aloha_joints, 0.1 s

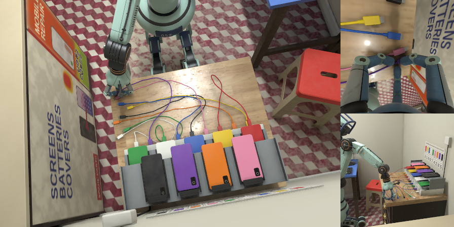R joints 30 4 109 -3 38 93, 422 -262 3, 18 -26 -95, -49 -86 15, 16, tips 0 -16 132, 14 8 132, -13 8 132. Torso joints 60. Base. Camera 867 -41 1054, -28 -2 -96, 17 98 -7
[0.515, 0.073, 1.904, -0.053, 0.671, 1.618, 0.11, 0.000, -0.016, 0.132, 0.014, 0.008, 0.132, -0.013, 0.008, 0.132, 0.060, 0.000, 0.000, 0.000]

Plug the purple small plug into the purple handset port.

[0.512, 0.078, 1.906, -0.060, 0.667, 1.626, 0.12, 0.000, -0.016, 0.133, 0.014, 0.008, 0.132, -0.014, 0.008, 0.132, 0.060, 0.000, 0.000, 0.000]
